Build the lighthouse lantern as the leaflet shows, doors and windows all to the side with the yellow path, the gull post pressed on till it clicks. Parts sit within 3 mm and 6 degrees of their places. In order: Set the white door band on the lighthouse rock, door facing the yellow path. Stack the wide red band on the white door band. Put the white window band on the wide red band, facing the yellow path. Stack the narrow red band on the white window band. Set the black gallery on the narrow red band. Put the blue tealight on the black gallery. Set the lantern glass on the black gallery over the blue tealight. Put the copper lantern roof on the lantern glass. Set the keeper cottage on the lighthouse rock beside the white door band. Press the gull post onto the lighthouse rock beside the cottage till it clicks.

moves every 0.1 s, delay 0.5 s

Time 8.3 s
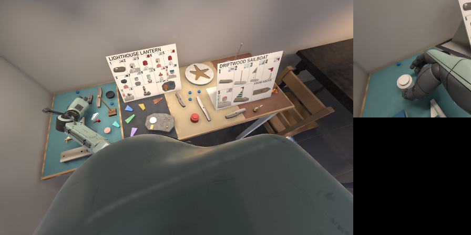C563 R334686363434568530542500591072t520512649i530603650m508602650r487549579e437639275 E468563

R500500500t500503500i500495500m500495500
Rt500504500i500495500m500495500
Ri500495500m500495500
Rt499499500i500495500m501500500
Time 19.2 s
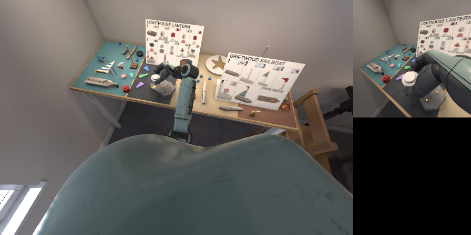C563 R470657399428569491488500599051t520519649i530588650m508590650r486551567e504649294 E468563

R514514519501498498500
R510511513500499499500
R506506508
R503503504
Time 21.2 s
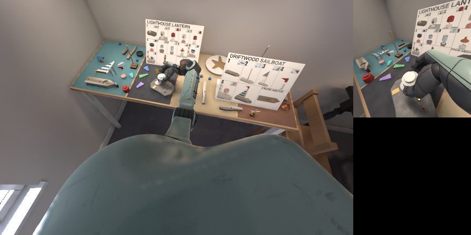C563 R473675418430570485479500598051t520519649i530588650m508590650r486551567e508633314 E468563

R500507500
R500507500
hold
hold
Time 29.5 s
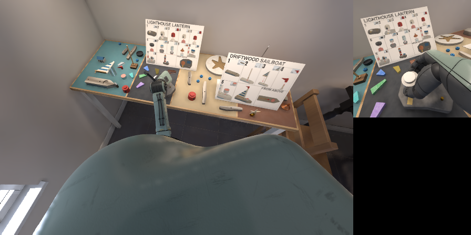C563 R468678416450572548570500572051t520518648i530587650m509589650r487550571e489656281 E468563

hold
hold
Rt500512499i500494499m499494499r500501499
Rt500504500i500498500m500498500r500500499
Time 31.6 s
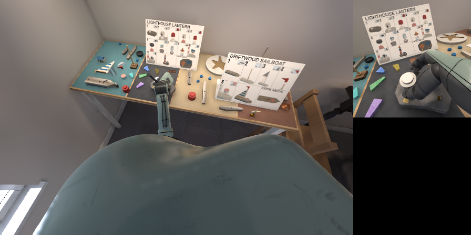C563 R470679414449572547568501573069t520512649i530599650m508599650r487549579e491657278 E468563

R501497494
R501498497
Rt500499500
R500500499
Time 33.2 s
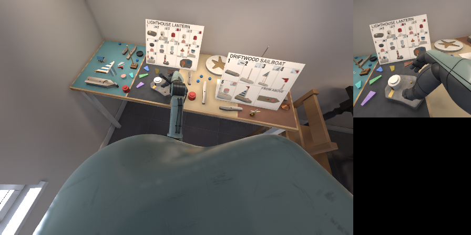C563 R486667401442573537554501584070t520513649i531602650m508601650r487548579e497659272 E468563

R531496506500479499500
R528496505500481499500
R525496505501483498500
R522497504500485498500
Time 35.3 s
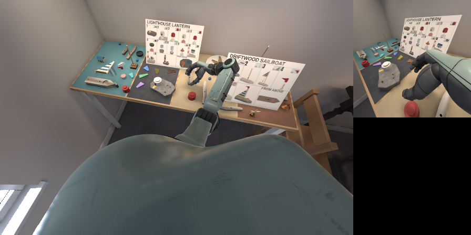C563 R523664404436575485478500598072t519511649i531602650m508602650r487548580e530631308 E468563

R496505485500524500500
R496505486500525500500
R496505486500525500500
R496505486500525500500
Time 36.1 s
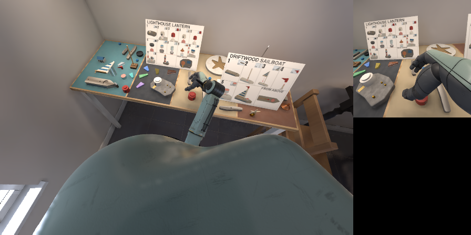C563 R521667395442576529545500589072t519511649i531602650m508602650r487548580e510657276 E468563

R495506487499525500500
R495506488499525500500
R494505489499526500500
R494506489499526500500
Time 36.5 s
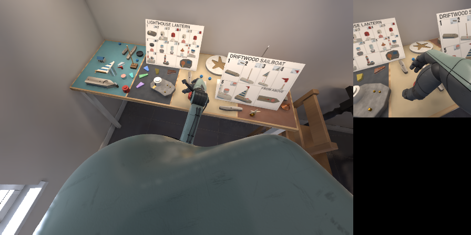C563 R520669389457575550576500565072t519511649i531602650m508602650r487548580e501662262 E468563

R494506489499525500500
R494506490499525500500
R495505490499525500500
R495505491499522500500
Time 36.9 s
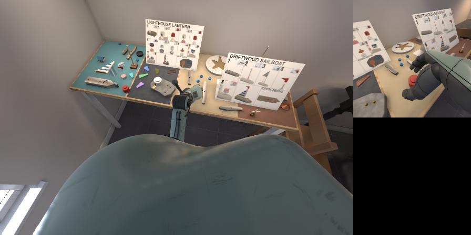C563 R519671384479575562595500532072t519511649i531602650m508602650r487548580e496663256 E468563

R495504493499518500500
R497503496499513500500
R498503498498508501500
R499502499498504501500
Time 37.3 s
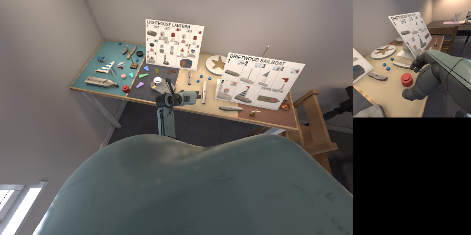C563 R518673379505575566600500493072t519511649i531602650m508602650r487548580e493662259 E468563

R500501499499502500500
hold
hold
hold
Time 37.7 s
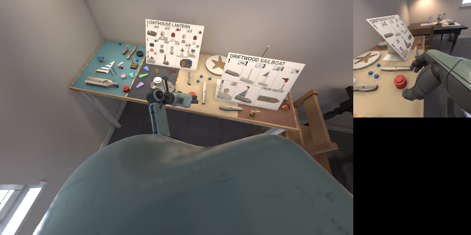C563 R517674375523575563594500465072t519511649i531602650m508602650r487548580e490661266 E468563

R501499502500495500500
R502498505500490500500
R504498507500484500500
R504497509500479500500
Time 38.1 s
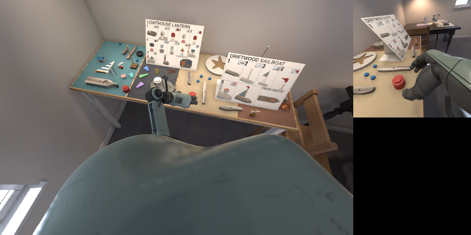C563 R517674374526575560592500461072t519511649i531602650m508602650r487548580e489660268 E468563

R505496509500476500500
R505495511500474500500
R505496511500474500500
R505496511501474500500
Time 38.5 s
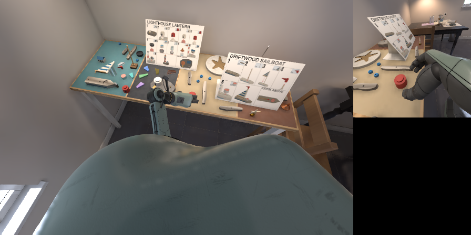C563 R517674376519576563596500471072t519511649i531602650m508602650r487548580e490661266 E468563

R505496512501474501500
R505495513500475500500
R505495513500475500500
R505495513501474500500
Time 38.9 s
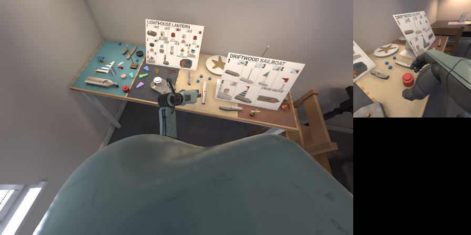C563 R518672381495576565600500509072t519511649i531602650m508602650r487548580e494662259 E468563

R505495513501474500500
R505495514500474500500
R505495515500474501500
R504495515500474501500
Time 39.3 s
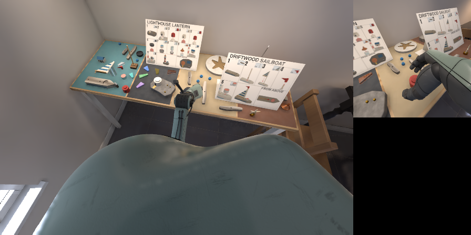C563 R519671386470576557589500546072t519511649i531602650m508602650r487548580e497663257 E468563

R504495514500474500500
R504495514500475500500
R504495515500475500500
R503495515500475500500
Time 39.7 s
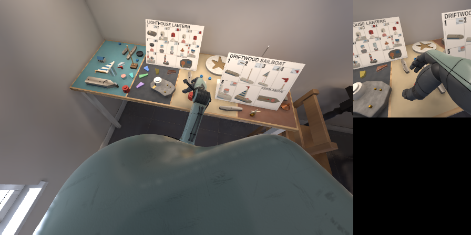C563 R520669391450576541564500577072t519511649i531602650m508602650r487548580e503661266 E468563

R502495514500476500500
R502496513500477500500
R502496512500479500500
R502496511500481500500
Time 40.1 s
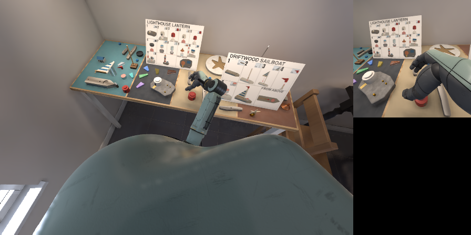C563 R522666398437576516525500597072t519511649i531602650m508602650r487548580e516652285 E468563

R501497509500485500500
R500497506500490500500
R500498503500494500500
R500499501
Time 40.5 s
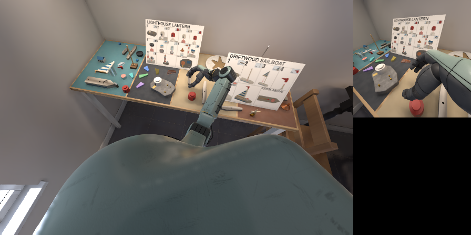C563 R522665402435576495493500600072t519511649i531602650m508602650r487548580e524642298 E468563

R500500500500499499500
hold
R500500501
hold
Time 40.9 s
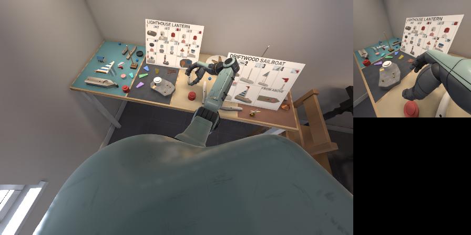C563 R523664405437575482472500596072t519511649i531602650m508602650r487548580e531629310 E468563

hold
R500501498
R503505491500499501500t500502500m500499500
R506511483500497501500t500506500i500498500m500497500r500500498
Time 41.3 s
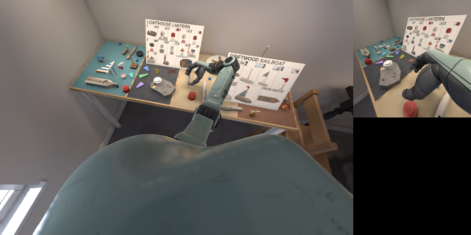C563 R523664405438576480470500595072t519511649i531602650m508602650r487548580e531627312 E468563

R510519475501495500500t500502500r500500499
R512525472501494500500t500502500i500499500
R510530477t500507499i500496499m500496499r500500499
R506531487499498500500t500501500i500498500m500499500r500500501
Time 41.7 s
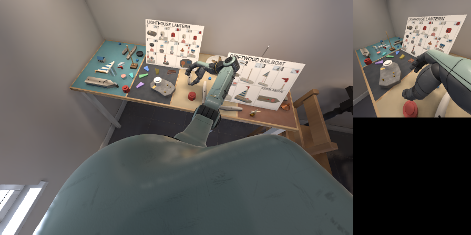C563 R523664404438576480470500595072t519511649i531602650m508602650r487548580e531627312 E468563

R503532494499498500500t500504500i500498500m500497500
R501529498t500500501i500498500m500499500
R500523500t500504500i500495500m500495500
R500515500t500504500i500495500m500495500
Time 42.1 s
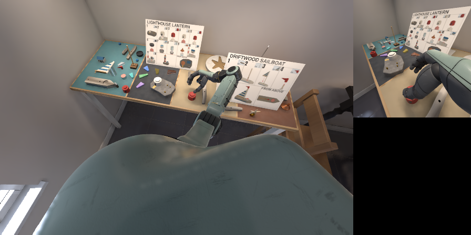C563 R528673394439575477464499593066t520514649i530600650m508599650r487548579e533631307 E468563

R500507500t500504500i500495500m500495500
Rt500504500i500495500m500495500
Rt500499500i500495500m500499500
Ri500495500
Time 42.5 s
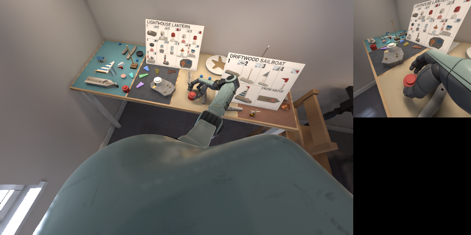C563 R529687391439575475462500593059t520518649i530597650m508596650r487548580e534630307 E468563

Rt500504500i500499500m500498500
Rt500512499i500498500m500495499r500500497
Rt501518497i500496499m500493498r500500496
Ri499494499m500493498
R499499500t501517497i499492499m500490498r500500496
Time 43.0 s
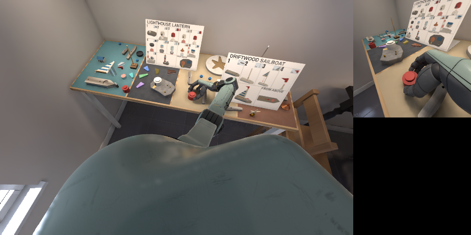C563 R529690391439575475462500593051t520520649i531589650m508591650r487548580e535629308 E468563

R498490501500502500500
R496480502500504500500t501515497r500500497
R491479504500508500500r500501497
R486483505500512500500
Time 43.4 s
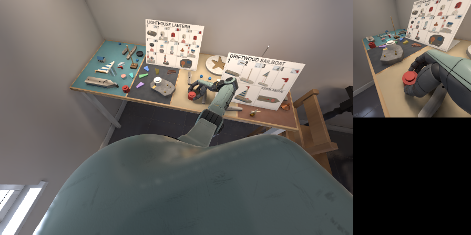C563 R529690391439575475462500593048t520523649i531589650m508590650r487548576e535629308 E468563

R481488507500516500500t501516497r500501497
R477490509500519500500
R474491510500521500500r500501497
R471488511501523500500
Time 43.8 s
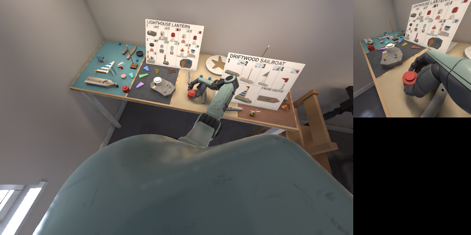C563 R527684392438575478467500594047t520523649i531589650m508590650r487548573e533633305 E468563

R468485512501524500500
R466484514500524500500r500501499
R465485514500524500500
R465487514500524499500
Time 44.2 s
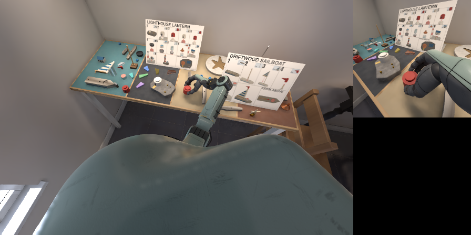C563 R518679396435576495492500600047t520523649i531589650m508590650r487550569e523644295 E468563

R467489513500523499500
R470490512501521500500
R474492511501518500500
R481495508500513500500
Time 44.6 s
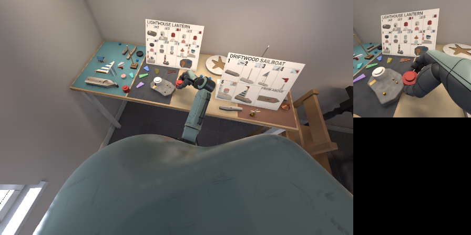C563 R504672403438576518529500596047t520523649i531589650m508590650r487551567e510653285 E468563

R488497505500508500500
R494498503500504500500
R497498502500502500500
hold
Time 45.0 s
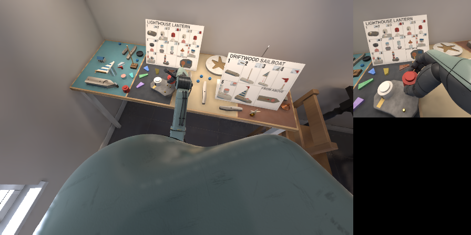C563 R491667409448577538559499581047t520523649i531589650m508590650r487551567e499656280 E468563

hold
hold
hold
hold
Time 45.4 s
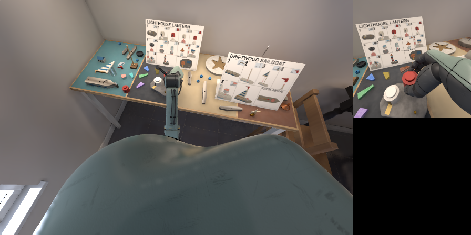C563 R486666412453577544567499574047t520523649i531589650m508590650r487551567e495656281 E468563

R490500501
R479500504
R470500506500501500500
R465501507
R468504506
R476507504
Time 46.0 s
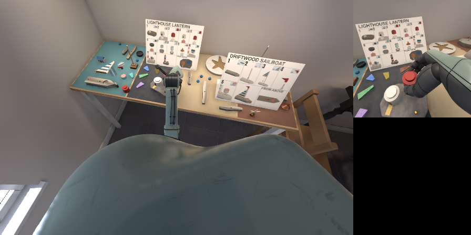C563 R486666412453577544568499574047t520523649i531589650m508590650r487551567e495656282 E468563

R487508502
R496508500
R499507500
R500507500
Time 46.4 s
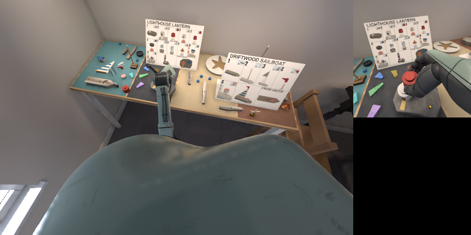C563 R472667414454577544568499573047t520523649i531589650m508590650r487551567e491655284 E468563

R500507500
R500506500
R500504499
hold
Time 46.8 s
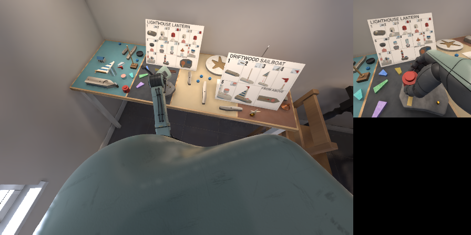C563 R467671415454577544568499573047t520523649i531589650m508590650r487551567e488655284 E468563

hold
hold
Rt501512498i499494499m500493498
Rt500504500i500498500m500498500
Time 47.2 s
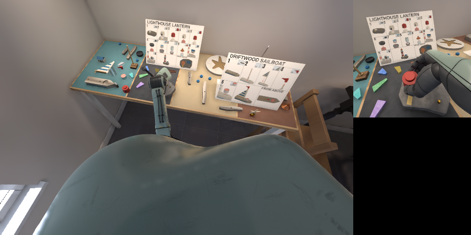C563 R467673415454577544568499573047t520523649i531589650m508590650r487551567e488655283 E468563

Rt500499500i500501500m500501500
hold
Ri500501500m500501500
Rt500499500i500501500m500501500
Rt500497500i500503500m500503500
Rt500494500i500506500m500506500r500499504
Rt500496500m500504500r500497507
Rt500499500i500503500r500498509
R501499500t499500500r500499507
R505493496t500497500i500503500m500503500r500500505
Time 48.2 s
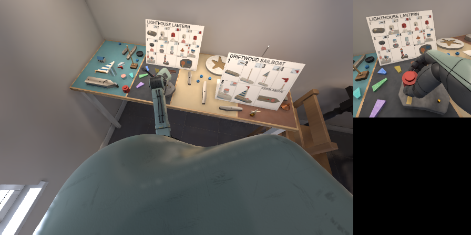C563 R467673415454577544568499573052t520520649i531591650m508592650r487551567e488655283 E468563

R510486491t500499500i500501500m500501500r500500503
R515478486t500497500i500503500m500503500
R519473483499500500500t500499500i500501500m500501500r500500501
R517475480t500496500i500504500m500504500
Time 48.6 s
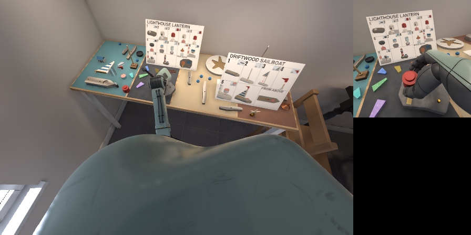C563 R467673415454577544568499573061t520516649i531596650m508596650r487549575e488655283 E468563

R513480479t500499500i500501500m500501500
R507487484t500496500i500504500m500504500
R503493490
R501497494
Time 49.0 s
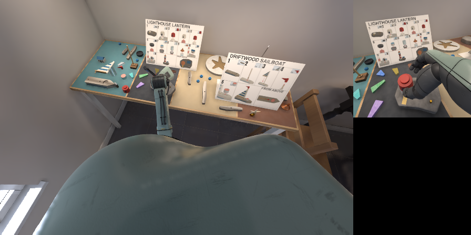C563 R472666410454577544568499573065t519514649i531598650m508599650r487549579e490656281 E468563

R501499497
R501499498
hold
hold
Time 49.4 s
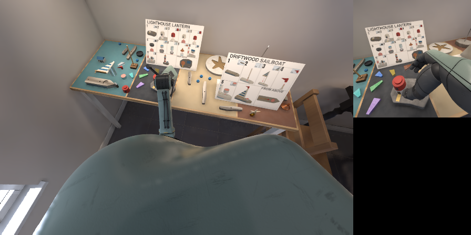C563 R477658403454577544568500573072t519511649i531602650m509602650r487549579e492657278 E468563

hold
R490499495501497501500t500503500i500498500m500497500
R479498488501492501500t500502500i500501500m500499500
R467496481501488501500t500507500i500498500m500496499r500500499
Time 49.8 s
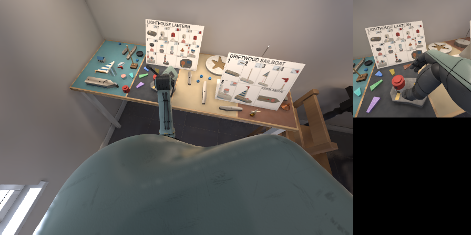C563 R478658401454577543568500573075t519510649i531603650m509603650r487549579e492658277 E468563

R458494476501485502500t500501500m500498500r500500501
R453494474501482503500t500502500i500499500m500498500r500499500
R450494473501481503500t500498500i500498500r500500501
R449494472501481503500
R450493473501481503500
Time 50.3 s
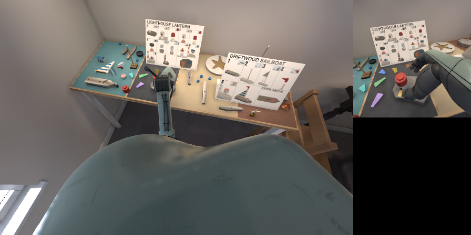C563 R473657398451576541564500577072t519511649i531602650m509602650r487549579e491659274 E468563

R454494475501482503500
R460495479500484503500
R471496485500488503500
R482497491500493502500
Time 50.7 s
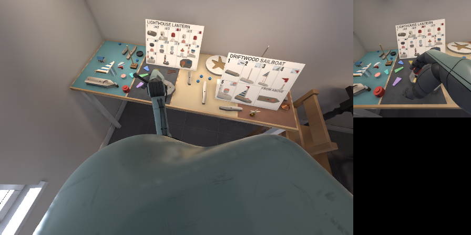C563 R453655387439574529543500590068t519514649i531601650m508600650r487548580e490660269 E468563

R491499495
hold
R500500500500499500500
hold
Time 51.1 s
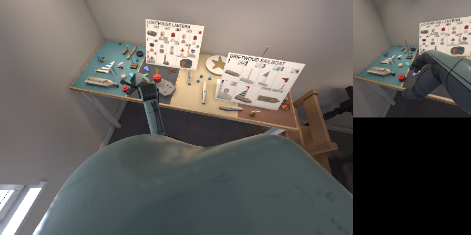C563 R432652375431572513518500598068t519513649i531600650m508599650r487549580e488661267 E468563

hold
hold
B497500496
B493500488
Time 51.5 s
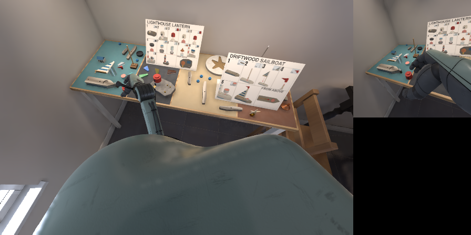C563 R427651372430571509512500599068t519512649i531600650m508599650r487549580e487660267 E468563

B488500478
R502499499 B483500470
B478501462
B474501454
